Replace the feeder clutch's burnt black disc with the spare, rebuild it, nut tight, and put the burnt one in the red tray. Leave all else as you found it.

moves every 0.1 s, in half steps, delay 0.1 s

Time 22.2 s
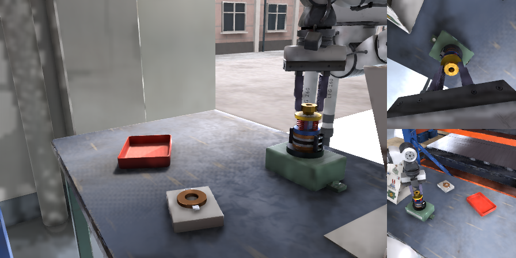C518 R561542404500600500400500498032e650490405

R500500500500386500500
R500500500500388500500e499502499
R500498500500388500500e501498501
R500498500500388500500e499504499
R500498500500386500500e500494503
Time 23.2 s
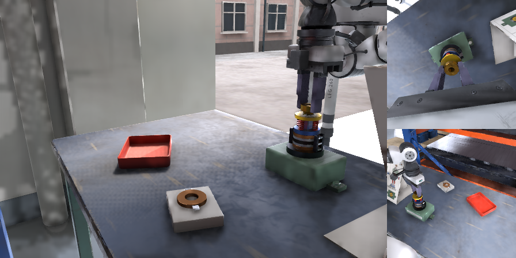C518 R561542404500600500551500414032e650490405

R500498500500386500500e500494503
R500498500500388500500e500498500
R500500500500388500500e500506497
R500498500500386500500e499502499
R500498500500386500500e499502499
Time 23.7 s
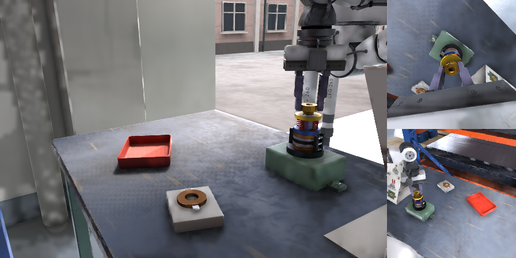C518 R561541404500600500600500501032e650490405

R500498500500388500500e499496501
R500498500500388500510
R500498500500386500508e500488506
R500498500499394499500e499494501
R500498500500434500500
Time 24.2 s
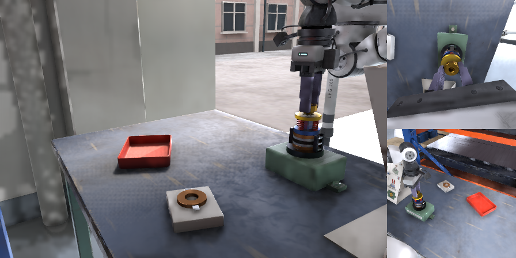C518 R561541404500600500549500587036e650488406

R500500500500476500500
R500502500500496500500
hold
hold
hold
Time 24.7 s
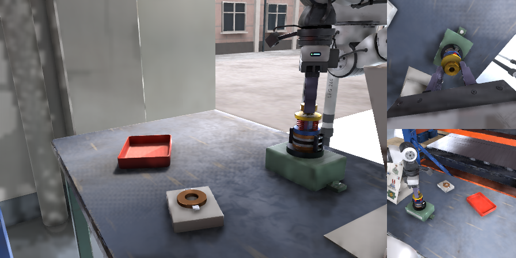C518 R561541404500600500531500595040e650487406

R500500500500546500500
R500500500500592500500
R500500500500612500500
R501500501500614500500e494550480
R501502501501614499500
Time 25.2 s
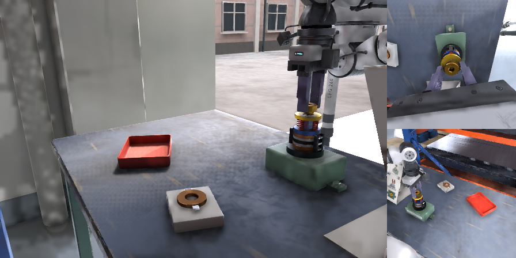C518 R561541404500600500588500548040e650496403

R499500501501612499500e496516493
R499500499500612500500
R500500500500612500500e501504499
R500500500500614500500e500500500
R500500500500614500500e503492503
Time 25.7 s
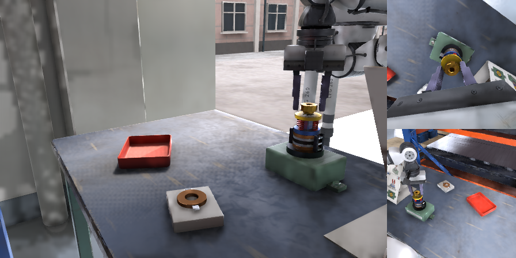C518 R561541404501600500580499440040e649499401

R500500500500612500500e501498501
R500500500500612500500e503494503
R500500500500612500500e500500500
R500500500500614500500e500508497
R500500500501614499500e501502499
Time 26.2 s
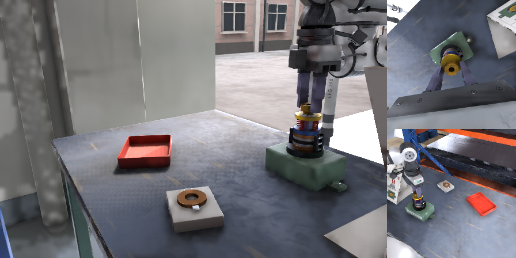C518 R561541404500600499499499400040e649499401

R500500500501612499500e500498500
R500500500500612500500e500492503
R500500500500614500500
R500500500500614500500e500502500
R500500500503612500500e500502500
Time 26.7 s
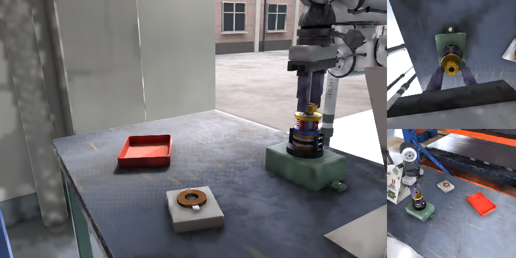C518 R561541404500600499413500451040e649499401

R500498500501612499500e503490503
R500500500500614500500e499502499
R500500500500614500500e503492503
R500500500500612500500e499504499
R500500500500612500500e500500500
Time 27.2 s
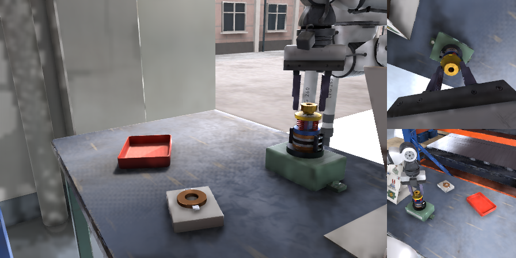C518 R561541404500600500419500559040e649499401

R500502500500614500487e501506499
R500500500500614500500
R500500500500604500500
R500500500500566500500e494516494
hold
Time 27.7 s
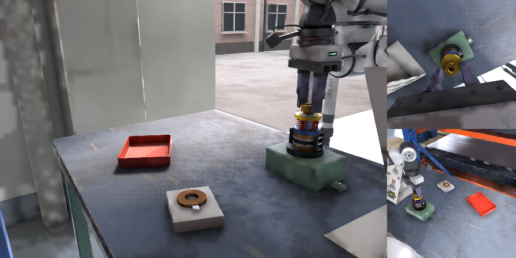C518 R561541404500600500486500599033e648504400

R501500501500504500500
hold
R501500501500500500494
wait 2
R500498500500452500500
R500498500500406500500
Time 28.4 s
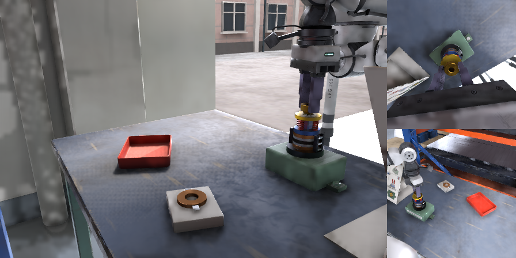C518 R561541404500600500466500594032e648502400

R500498500500388500500
R500498500500388500500
R500498500500386500500
R500498500500386500500
R500498500500388500500e503474511
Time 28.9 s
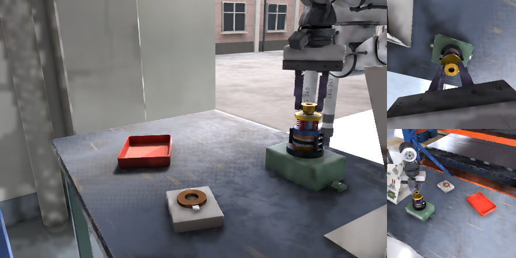C518 R561541404500600500404500528032e650491404

R500498500500388500500e501484507
R500498500500386500500e500498500
R500498500500386500500e500500500
R500498500500388500500e497506497
R500498500500388500500e499498501
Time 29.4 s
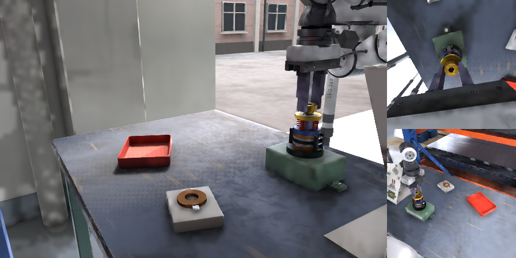C518 R561541404500600500427500432032e650490405

R500498500500386500500e500500500
R500498500500386500500e499494501
R500498500500388500500e499500499
R500498500500388500500e497506497
R500498500500386500500e500502500
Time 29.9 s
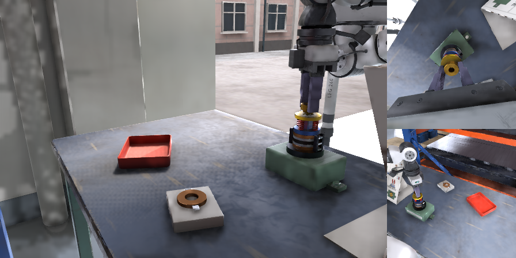C518 R561541404500600500532500405032e650490405

R500498500500386500500e500500500
R500498500500388500500e499494501
R500498500500388500500e499498501
R500498500500386500500e499496501
R500498500500386500500e497506497
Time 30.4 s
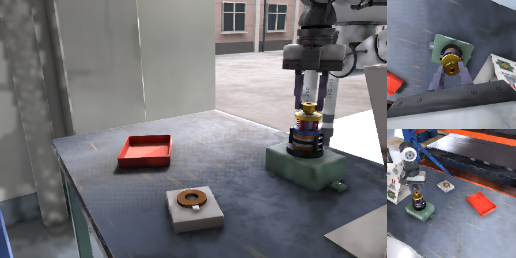C518 R561541404500600500598500481032e650490405

R500496500500388500500e499496501
R500496500500388500500e499502499
R500498500499386499500e500492503
R500500500500386500500e497500500
R500498500500388500500e501490504
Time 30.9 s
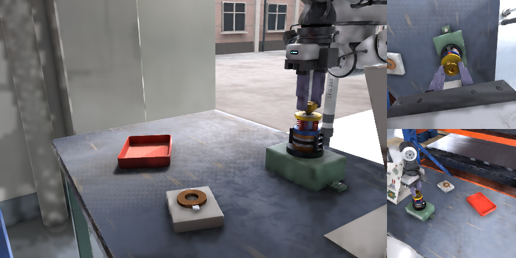C518 R561541404500600500566500575032e650489405

R500496500500396500500
R500498500500432500500
hold
R500500500500496500500
hold
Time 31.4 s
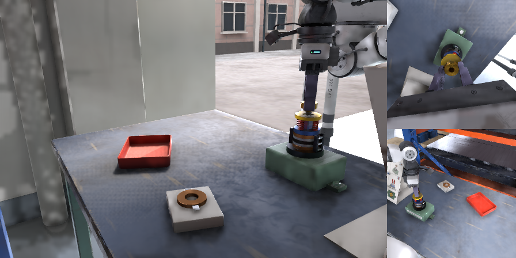C518 R561540404500600500531500595032e650485407

R500496500
R500486500500504500500
R497476500500510500500
R490472499500522500500
R480474497500534500500e477510486
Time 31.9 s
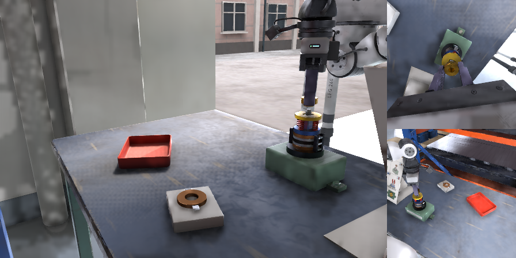C518 R560535403500600500542500591032e649484407

R465480496500540500500
R453486493500540500500
R445492493500538500500
R441496492500538500500
R441500492500540500500
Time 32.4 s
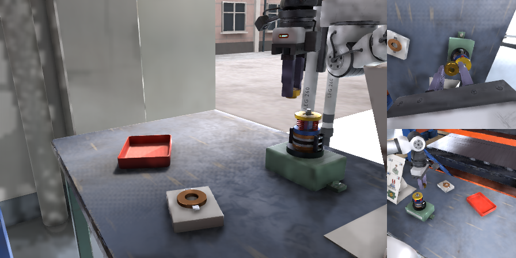C518 R546533401501600500572499570032e636487402

R441502492499540501500
R442508491499538501500
R443516492500538500500
R446524492500538500500
R450530493499538501500
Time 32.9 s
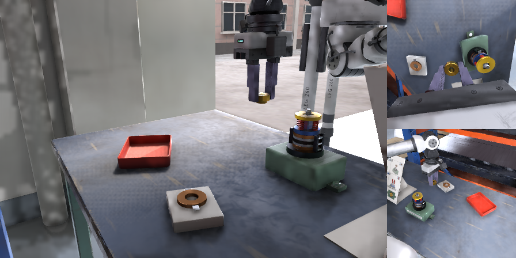C518 R532536399501600500590499543032e620491398

R456538493499538501500
R463544495500538500500
R470550496500538500500
R476554496500540500500
R482556496500540500500
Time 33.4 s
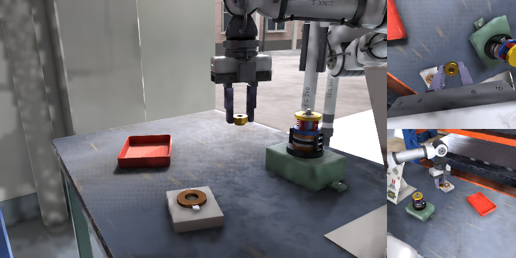C518 R522550398501600500600499504032e612499396

R487558499500538500500
R493558499499538501500
R496558499499538501500e499540493
R499558499500538500500e499544493
R499558499500540500500e500538494
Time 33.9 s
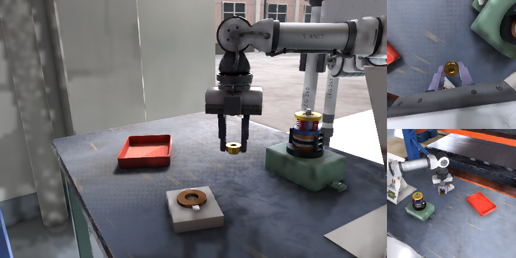C518 R521564398501600499596499472032e610510394

R500552500500540500500
R500544500500538500500
R500532500500536500500
R500524500500532500500
R500520500500520500500
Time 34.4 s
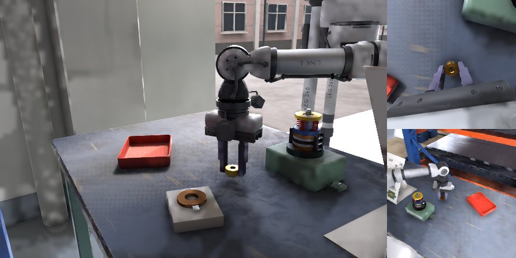C518 R520576398500600499579499439032e610516393

R500516500
R500510500
hold
hold
R500502500500500500516
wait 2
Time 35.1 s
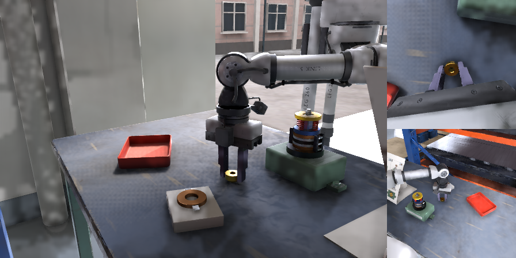C518 R520577398500600499579499438032e610517393

hold
hold
hold
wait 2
R500484500
R500466500500502500523
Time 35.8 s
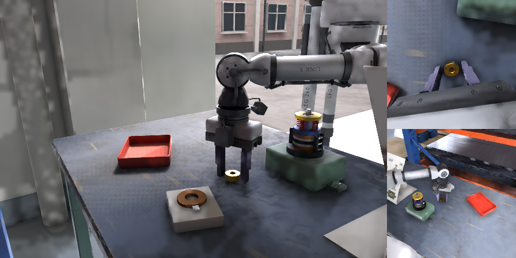C518 R520577398500600499579499438048e610516393

R500452500500512500500
R501444501501522499500
R501442501501532499500
R500444500500536500500
R500446500500538500500
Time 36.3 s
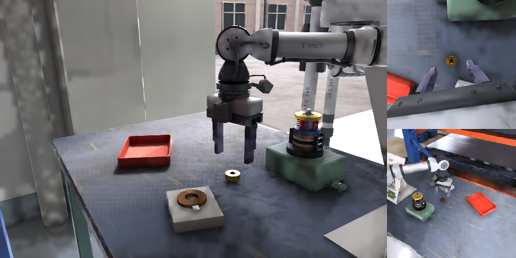C518 R521562398500600500563499423071e610510394

R504446501500538500500
R507446501500538500500
R511448503500536500500
R516450501500536500500
R523452503501538499500
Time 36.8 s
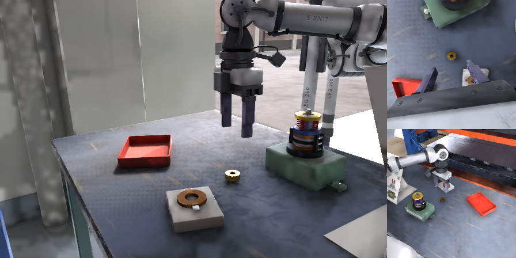C518 R523548398500600499533499406071e612504395

R527454504501538499500e524466507
R531458505500536500500e531462508
R538464507500536500500e537476505
R544470507500538500500
R547478507500538500500
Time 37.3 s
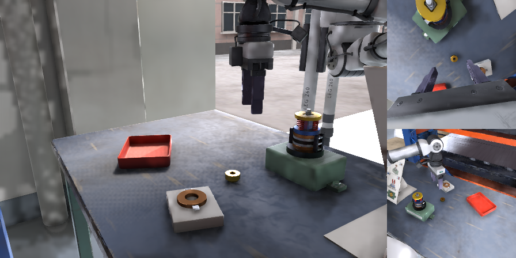C518 R534537400500600499495499400071e620497396

R550482507501536499500
R552486507501536499500e552484510
R552492507500538500500e557478514
R554496508500538500500
R554498508501536499500
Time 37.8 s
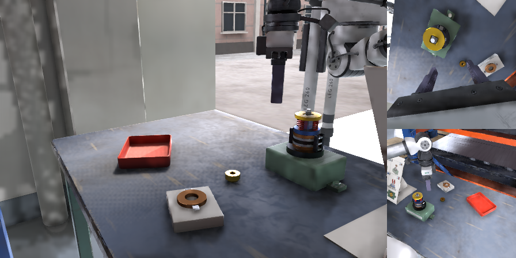C518 R546534402500600499464499407071e634495398

R552502507501536499500e548508508
R551506508500538500500e554490517
R547510507500538500500e551494517
R540514505501536499500
R525520503501536499500e524514504
